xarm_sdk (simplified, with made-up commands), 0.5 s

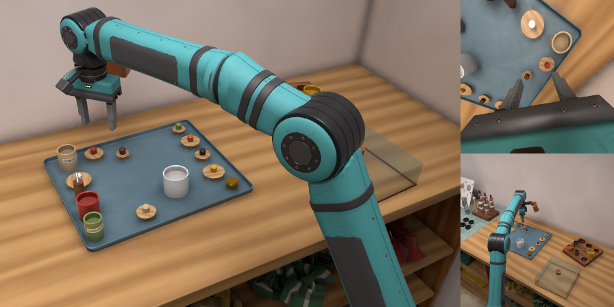R 650 607 116, 0 0 -100, 39 92 0, 59. Base. Camera -353 460 748, 80 -13 -59, -13 -99 4
arm.set_servo_cartesian([649.6, 607.4, 116.2, -179.8, 0.2, 157.1])
arm.set_gripper_position(457)
base.move(0.0, 0.0, 0.0)

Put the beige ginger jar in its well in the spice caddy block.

arm.set_servo_cartesian([627.1, 687.2, 89.2, -180.1, -0.2, 154.3])
base.move(-0.1, -0.1, 0.0)
